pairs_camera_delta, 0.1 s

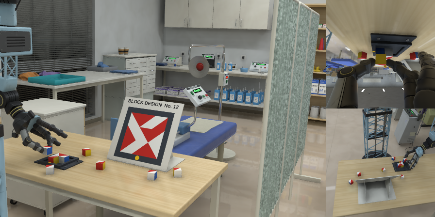R -506 161 1563, 65 74 -15, 43 -20 88, 26, tips 0 -26 176, 30 106 171, 0 24 178, -30 105 171. Camera 559, 3 -98 -20

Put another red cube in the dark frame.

position x=+1 y=+3 z=+1 rotation rx=+0.1 ry=+0.0 rz=+0.1 grip=-15 thumb thumb_x=+0 thumb_y=+4 thumb_z=-1 index index_x=+0 index_y=+0 index_z=+0 middle middle_x=+0 middle_y=-6 middle_z=-2 ring ring_x=+0 ring_y=+0 ring_z=+0
